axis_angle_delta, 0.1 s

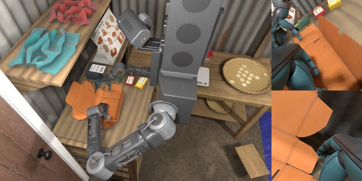R 494 -190 35, 13 24 -96, 99 5 14, 82, tips 13 -2 125, 21 96 125, 4 96 125, -12 97 121. L 416 17 27, 0 1 -100, -5 100 1, 20, tips 18 -20 124, 16 -65 124, 6 -44 70, -10 -40 62. Base. Camera 65 652 1216, 12 -59 -80, -98 -19 -2

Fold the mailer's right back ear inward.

right position: -2.2 0.5 1.3; rotation: -0.99 -0.06 -0.13 2.0; gripper: 8.3; thumb: 0.2 0.0 0.0; index: 0.1 0.0 0.0; middle: 0.0 -0.1 0.1; ring: 0.0 0.1 0.0
left position: -0.4 0.1 -1.3; rotation: -0.98 0.09 -0.15 0.7; gripper: 2.2; thumb: -0.3 -0.1 0.0; index: -0.1 -0.7 0.1; middle: 0.0 0.0 0.2; ring: 0.0 0.0 0.2
